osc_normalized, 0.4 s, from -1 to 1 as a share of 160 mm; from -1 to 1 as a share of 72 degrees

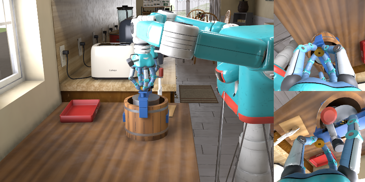R 428 -117 220, 0 0 -100, 98 22 0, 20, tips 0 -17 122, 87 0 116, 0 16 122, -87 0 117. L 449 50 220, 0 0 -100, 96 27 0, 21, tips 0 17 122, 18 0 122, 0 -17 122, -17 0 122. Base. Camera 455 1204 534, 1 -96 -28, -100 -1 -3

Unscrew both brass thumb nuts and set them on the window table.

[0.001, 0.000, 0.017, 0.001, 0.000, 0.239, 0.92, 0.000, -0.006, 0.005, -0.038, 0.000, 0.022, 0.000, 0.004, 0.007, 0.000, 0.000, 0.000, -0.002, -0.002, 0.022, -0.002, -0.003, 0.240, 0.90, 0.000, 0.000, 0.000, 0.000, 0.000, 0.000, 0.000, 0.000, 0.000, 0.000, 0.000, 0.000, 0.000, 0.000, 0.000]
